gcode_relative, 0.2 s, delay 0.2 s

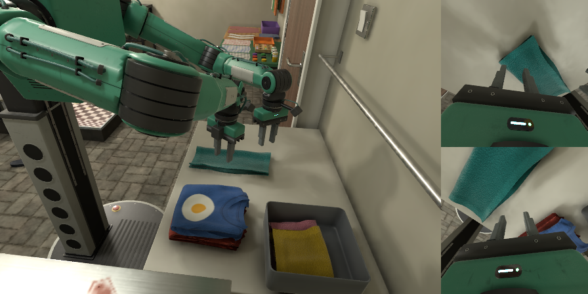R 508 -57 96, -3 0 -100, 81 -59 -3, 39. L 648 55 93, -2 -3 -100, -80 -59 4, 37. Base. Camera 561 -734 571, -8 83 -55, 99 11 3

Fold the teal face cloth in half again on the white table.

T1 G91 G1 X27.2 Y8.0 Z-2.1 A0.4 B1.1 C7.2 S40.0
T2 G91 G1 X1.3 Y7.8 Z-0.8 A-1.3 B0.3 C-7.3 S37.3
